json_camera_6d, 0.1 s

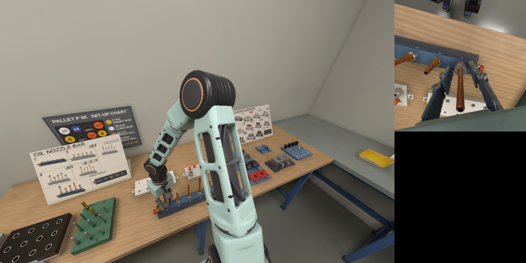R -160 354 664, 0 83 56, -64 43 -64, 42. Base. Camera 740, 0 -83 -55
{"arm": {"position": [-0.160, 0.354, 0.664], "rotation": [0.769, 0.354, -0.532, -0.639, 0.429, -0.639], "gripper": 0.042}, "base": [0.000, 0.000, 0.000]}

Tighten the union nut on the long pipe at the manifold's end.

{"arm": {"position": [-0.160, 0.354, 0.664], "rotation": [0.771, 0.353, -0.531, -0.637, 0.430, -0.639], "gripper": 0.042}, "base": [0.000, 0.000, 0.000]}
